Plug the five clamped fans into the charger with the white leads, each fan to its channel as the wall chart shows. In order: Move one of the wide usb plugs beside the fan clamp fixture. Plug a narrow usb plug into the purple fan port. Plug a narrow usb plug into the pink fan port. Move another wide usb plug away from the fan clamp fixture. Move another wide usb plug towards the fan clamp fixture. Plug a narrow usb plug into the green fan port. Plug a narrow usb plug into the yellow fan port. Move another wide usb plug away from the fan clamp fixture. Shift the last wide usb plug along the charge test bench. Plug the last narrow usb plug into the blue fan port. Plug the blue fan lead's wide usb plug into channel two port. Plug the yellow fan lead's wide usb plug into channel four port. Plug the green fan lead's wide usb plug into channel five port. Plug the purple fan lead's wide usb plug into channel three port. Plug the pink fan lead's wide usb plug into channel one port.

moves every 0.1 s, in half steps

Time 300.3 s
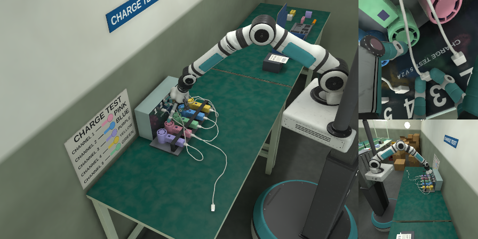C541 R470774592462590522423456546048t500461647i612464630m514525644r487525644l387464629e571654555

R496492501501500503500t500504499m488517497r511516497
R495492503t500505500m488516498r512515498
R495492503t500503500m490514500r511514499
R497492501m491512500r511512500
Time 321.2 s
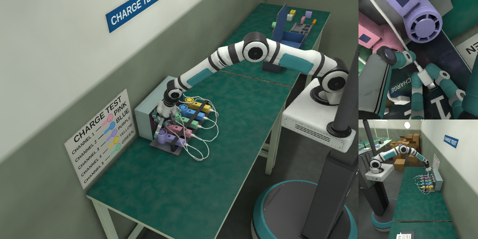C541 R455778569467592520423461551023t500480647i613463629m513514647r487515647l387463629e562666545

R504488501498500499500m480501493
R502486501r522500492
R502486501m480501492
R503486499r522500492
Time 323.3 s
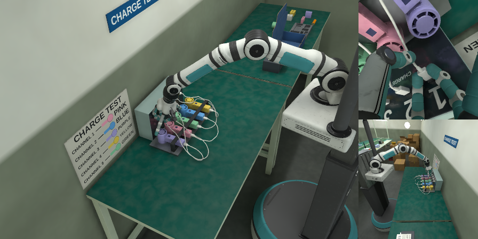C541 R456774569469593518421464550024t500480647i613463629m513515647r487515646l387463629e563664545

R496490505503500505500
R496490505506500508500m474503490
R496488505507500511500
R494488505507500513500m473503490r526503491
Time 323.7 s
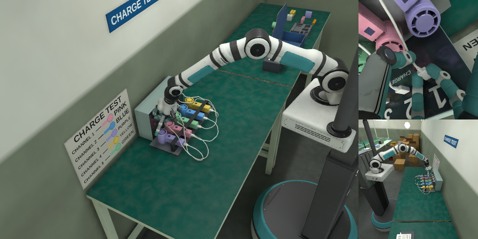C541 R456774569466592521423460549023t500481647i613463629m513515647r488515647l387463629e564663544

R494488505505500512500
R492486506m473504490r527503491
R492486506
Rm472504490r527503490
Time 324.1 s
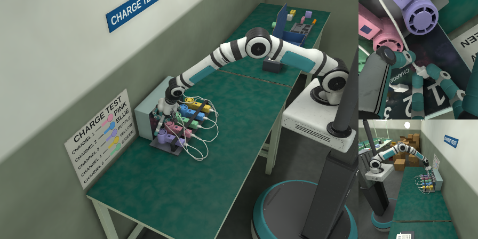C541 R455773569463590522424457548024t500480647i613463629m513515646r487515647l387463629e564662544

hold
hold
Rr528503490
Rm471504490
Rt500496501m473507490r527505490
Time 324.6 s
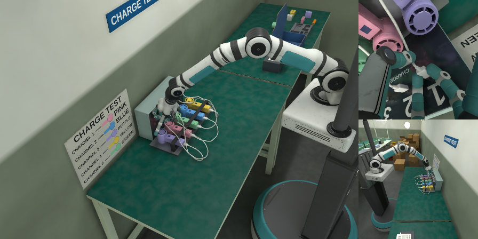C541 R455773569463590522424457548024t500480647i613463629m513515647r487515647l387463629e564662544

R497492503t500492500m475510490r524509490
R499494502t500487501m477514491r522513491
R499494502t500484500m480518492r519517491
R499496502t500484500m482520493r517518493
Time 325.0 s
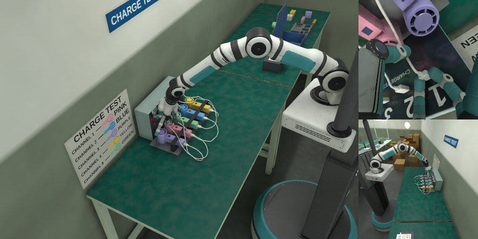C541 R456774569463590522424457548041t500467647i613463629m513522644r487524644l387463629e565661544

R499498502t500488499m484518494r515516494
R499498502m485517496r515514495
R499496502t500498500m485516497r516513496
R499494504501500503500t500501501m485515498r513510498
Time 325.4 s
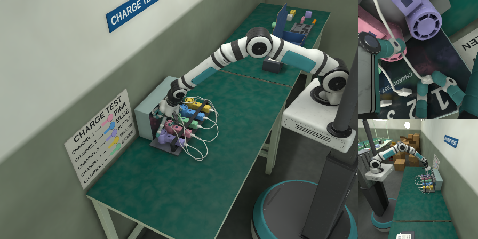C541 R457775568462590523424456548056t500458646i613463629m513530643r487532643l387463629e565661544

R499494502t500503501m485514499r512508499
R502496501t500504500m486513499r511507499
R504496501t500505500m487511499r511505499
R506496500498500499500t500505500m488509499r511503500
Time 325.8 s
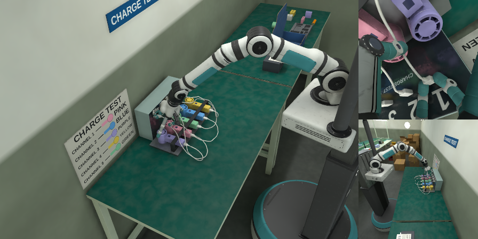C541 R458775567462590523424455548058t500463647i613463629m513535645r486535645l387463629e565660543

R509496497494498492500m489507499r510502500
R514498496492498485500t500501500m503500501r498500501
R516498495491496482500t500504500m508495500r493496500
R519498493493496483500t500502499m506490499r495490499
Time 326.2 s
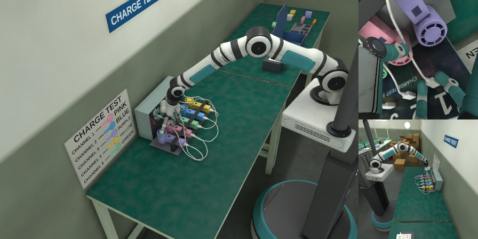C541 R461775566471594517419466548058t500467647i613463629m518534647r482534647l387463629e565661544

R512496495495498490500t500511496i497501503m499485497r501485497l501501501
Rt500520490i494502505m490480492r510480492l503501503
Rt500499501i501500500m502500501r499500500l499500500
Rt500493504m503503503r498503503
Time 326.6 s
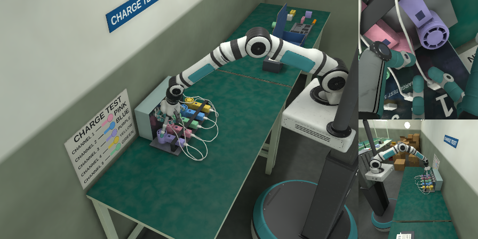C541 R462775565474595516418469548035t500477643i610464632m515522644r485522644l387463629e565661544

Rt500492506m503504504r497503504
R504494499t500503502m498496502r503496502
R506492500t500508500m495492500r506492500
R504492501t500510500m493491500r507491500
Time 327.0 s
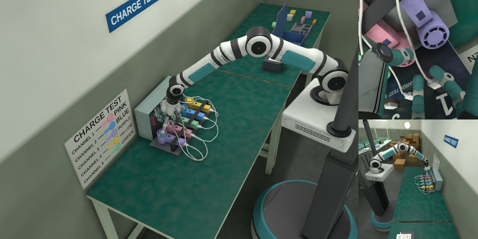C541 R462775565474595516418469548032t500477647i612464629m515520647r486520647l387463629e565661544

R499494502t500511500m493490500r507490500
R499496504t500510500m493490500r507491500
R499496504t500508496i498500502m495493496r505493496l502501502
R499496502t500501500i500499500m499498499r501498499l501500501
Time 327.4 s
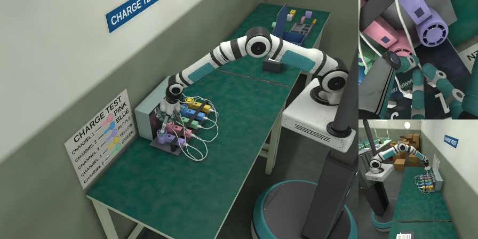C541 R461774566473595516418469548009t500489645i612464630m509510646r492510646l387464629e565661544

R499496502t500501501m498498500r502498500
R499494502t500509496i499501501m493492495r507492495l501500501
R499494502t500499500i500501500m499501500r501500500l501500500
R499496502t500498501i501500499m499501500r501501500l499500499
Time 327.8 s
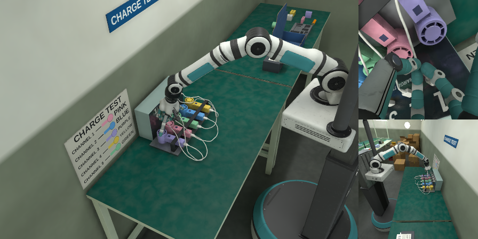C541 R460774566474595516418469548006t500491644i612464630m509508646r492508646l389464631e564662545

R499496502t500500501i500499500m497499499r503499499l500500499
R497494503t500509495i495501504m493494495r507493495l501500501
R497494503t500516490i494502505m490489491r510489491l503501503
R497496503t500512492i494502505m491491493r509491493l505502504
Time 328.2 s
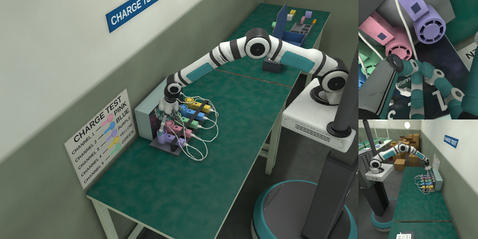C541 R459773567474595516418469548000t500496642i608465634m507504644r494505644l392465634e564662545

Rt500507496i494502505m492494495r507494495l506502505
R499494502t500505497i494502505m493496496l506502504
R497494503t500505497i494502504r506496496l506502504
R497494503t500504498i494502504m494497497r506497497
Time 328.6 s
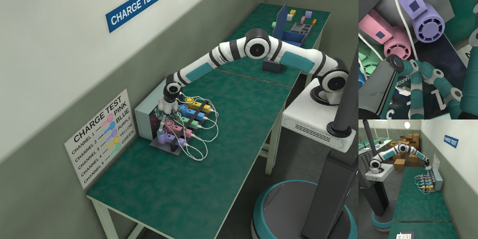C541 R459773567474595516418469548000t500496643i601467639m507504644r493504644l400468640e564663545

Rt500502499i494502504m494498498r505498498l506502504
Ri494502504m495499498l506502503
Rt500501499i494502503m495500498r505499498
R499496502t500499500i497501502m496501499r504500499l503501502
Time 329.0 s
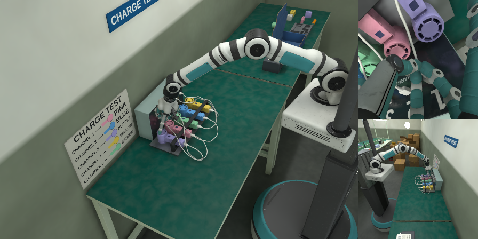C541 R458773567474595516418469548000t500495643i594469643m507504644r493505645l406470643e564663545

Rt500498501m497502500r503501500l502501501
Ri500500499l500500499
Rt500501500i502500498r504501499l499500499
Rt500496503i518494486m499505502r501505502l480493486
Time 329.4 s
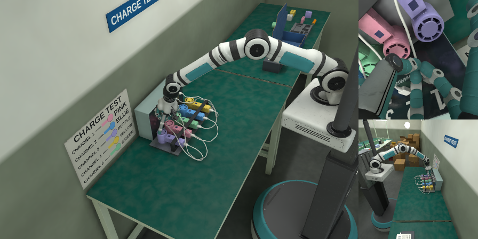C541 R458773567474595516418469548001t500493644i594469642m508504645r492505645l406470643e564664545

R499496504i516495489r501506502l482494488
R496496505t500496502i513496491m498506502r502506502l486495489
R494498506i506498496m498507502r503506501l494498495
R494498506i504499497m497506502
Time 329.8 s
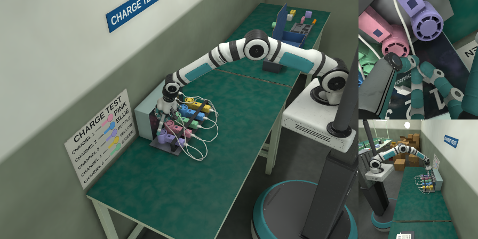C541 R458773568474595516418470548005t500489647i611464631m508506646r492507646l388464630e563664545

R492496506m497507502r503506501
R491496508i501500499
R491496508m496508502r503507502
Rm496509502r503508502
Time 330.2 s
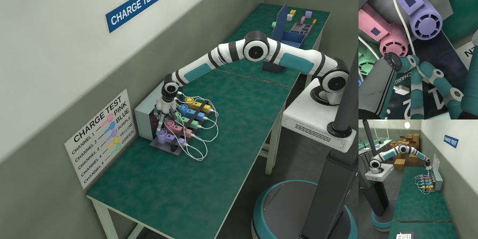C541 R457773568474595515418470548005t500488647i611464631m507505646r492506646l387463629e563666546

Rt500501500i502499498
Rm496511503r504509503
Ri502499498r505510503
Rm496512503
R494494506r505511502
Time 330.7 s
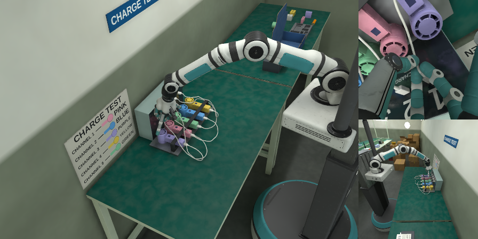C541 R457773568474595516418470548005t500489647i613463629m508506646r492507647l387463629e563666546

Rt500501499m495513502r506511502
R499496504
R502496501t500499499m496515503r505513502
R504496499t500495499m498518502r502516501
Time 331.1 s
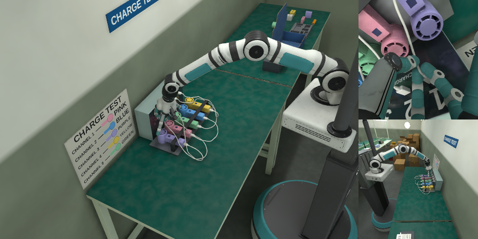C541 R457773568474595516418470548007t500489646i613463629m508509647r492509647l387463629e563665545

R506494500t500490500m501521501r500518500
R507494498t500486500m504523500r497521499
R504494499t500492501m505521501r496519500
R503496499m504518502r496516501
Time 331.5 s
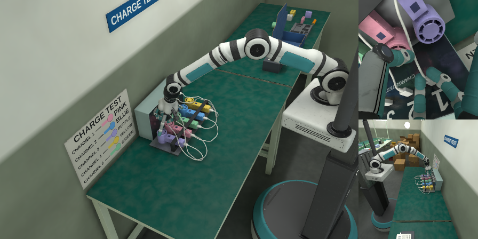C541 R459773567474595516418470548031t500476646i613463629m511521645r489521645l387463629e564663545

R502496501m503515503r497513503
R502496501t500501500m501511503
R504498499m498505501r500506502
R507498498m496500500r501499501
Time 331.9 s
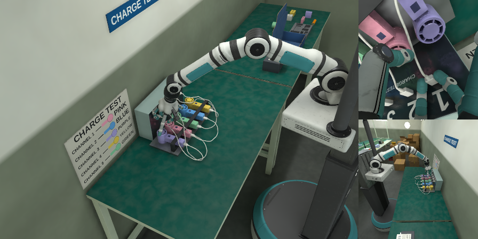C541 R459774567474595516418469548048t500477647i613463629m515534648r485532647l387463629e564662545

R507498498m495496499r501496500
Rm495493499r502493500
Rm494490498r505493499
Rm495489498r505492499
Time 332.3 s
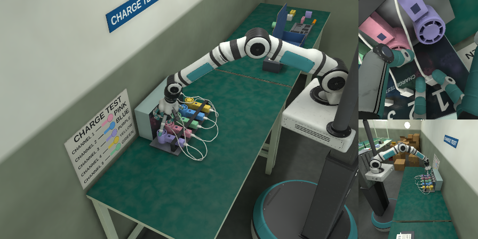C541 R459774567473595516418469548043t500477646i613463629m514530648r485528648l387463629e564662545

Rm494489498r505491498
Rm495489497r504491497
R504490499m497491497r502493498
R509472499m502496499r498498499
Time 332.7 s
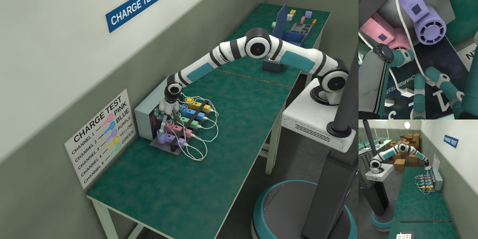C541 R460773567474595516418469548027t500477646i613463629m509518646r489518646l387463629e564662545

R523456495502498501500m504500500r498500500
R551454491507490498500m503502501
R581460490512480495500m502502501r499501501
R604464489514474494500
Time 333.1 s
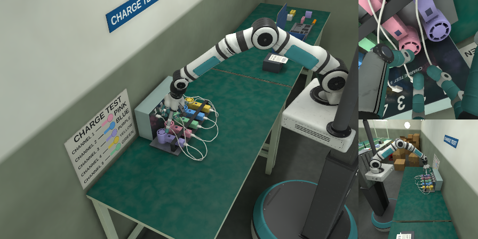C541 R470765565473595518414468540029t500477646i613463629m513518646r487518646l387463629e572649543

R619466489516470495500
R625466489516468495500
R627466490514466496500
R624466491513466498500
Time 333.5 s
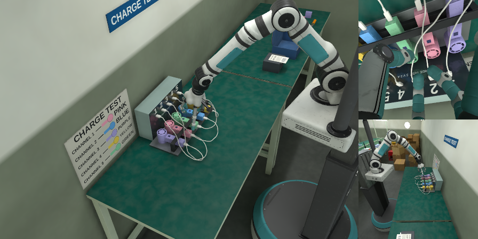C541 R495758563471593522407467515030t500477646i613463629m513518646r487519647l387463629e589631540

R623468491513468500500
R618470491510470501500
R603474493506474500500
R573480496504482501500
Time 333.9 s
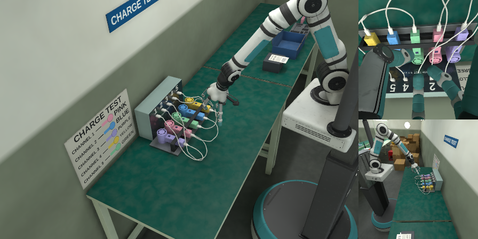C541 R519752561465591522406466491030t500477646i613463629m513518646r487519647l387463629e609618538

R543488497502490501500
R520496498
R506498500
R502498501500500500500
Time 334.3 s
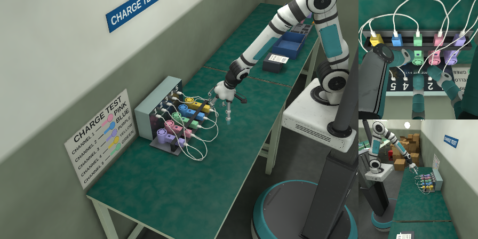C541 R525750560464591521407466487030t500477646i613463629m513518646r487519647l387463629e614616538

hold
hold
hold
hold
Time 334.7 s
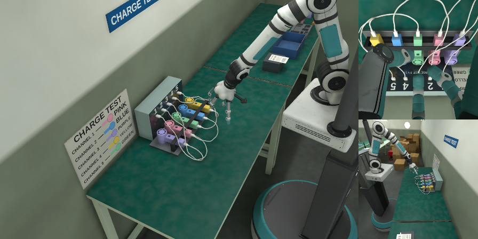C541 R525750560464591521407466487030t500477646i613463629m513518646r487519647l387463629e614616538

hold
hold
hold
hold
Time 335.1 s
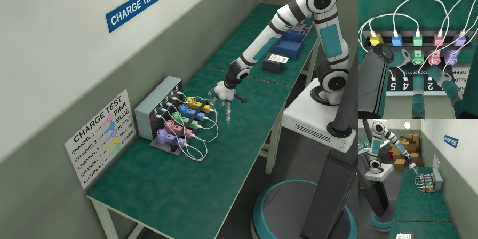C541 R525750560464591521407466487030t500477646i613463629m513518646r487519647l387463629e614616538

done
